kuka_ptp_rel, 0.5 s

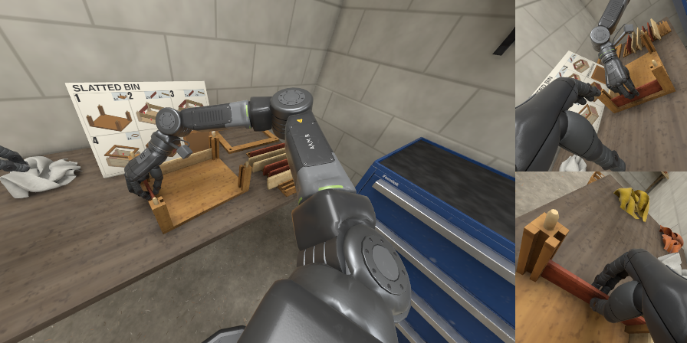R joints -62 131 60 88 138 -50 -58, 541 -194 56, -1 5 -100, 24 97 4, 7, tips 14 34 125, 23 56 126, 5 56 126, -10 43 56, -22 42 51. L joints 88 21 -45 69 105 -82 -44, 578 22 213, 1 -35 -94, -2 94 -35, 96, tips 15 12 123, 21 -106 124, 4 -106 125, -13 -107 122, -28 -104 102. Torso joints 185. Base. Head -54 36. Camera 126 -72 475, 37 -66 -65, -80 -58 13

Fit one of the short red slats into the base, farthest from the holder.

R: PTP_REL {A1 0.05, A2 -0.05, A3 -0.02, A4 0.10, A5 -0.04, A6 0.03, A7 0.05}
R: GRIP(17.2)
R: SET_thumb({thumb_x 0.4, thumb_y -4.7, thumb_z 0.2})
R: SET_index({index_x 0.2, index_y 7.3, index_z -0.1})
R: SET_middle({middle_x 0.5, middle_y 6.5, middle_z -0.2})
R: SET_ring({ring_x 0.2, ring_y -1.2, ring_z 4.7})
R: SET_little({little_x 0.2, little_y -1.8, little_z 4.6})
L: PTP_REL {A1 -0.01, A2 0.05, A3 0.01, A4 0.12, A5 0.00, A6 0.02, A7 0.07}
